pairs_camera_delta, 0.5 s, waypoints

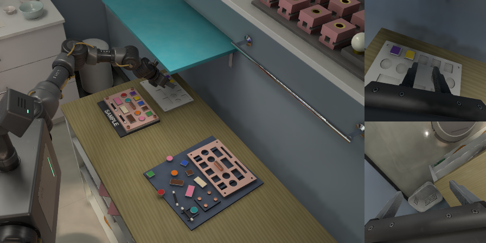R -56 501 967, 0 72 69, -14 -69 71, 110. L -60 -180 1961, 54 25 80, 60 55 -58, 36. Base. Camera 1289, 0 -72 -69

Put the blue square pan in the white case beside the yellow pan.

R: position x=+0 y=+0 z=+0 | L: position x=+29 y=+132 z=-144 rotation rx=+1.1 ry=-5.9 rz=-7.1 | base forward=+0 left=+0 turn_left=+0.0
